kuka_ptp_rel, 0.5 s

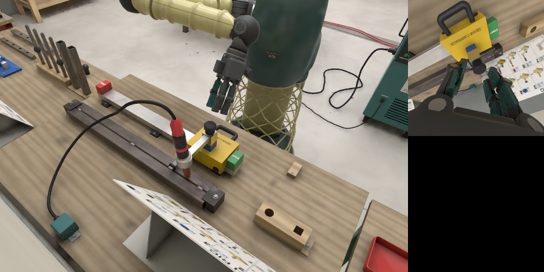R joints 113 38 83 116 75 89 -45, 744 -90 1076, 55 -14 -83, 74 55 40, 47. Torso joints 552. Base. Camera 1385 93 1611, -66 -24 -71, -35 94 1

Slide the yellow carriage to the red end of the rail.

PTP_REL {A1 -4.31, A2 -1.10, A3 1.16, A4 3.98, A5 4.56, A6 2.33, A7 35.86}
